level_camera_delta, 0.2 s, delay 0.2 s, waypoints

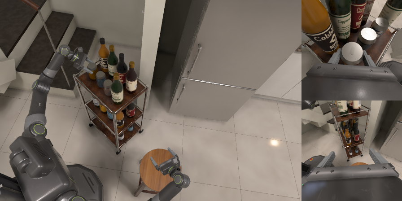R 174 1182 359, -43 47 77, 87 0 49, 110. L -297 1135 936, 76 64 -10, -13 0 -99, 64. Camera 2060, 8 85 52, 100 -10 0

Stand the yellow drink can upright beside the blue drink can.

R501501498500500499500 L502498498501501501490
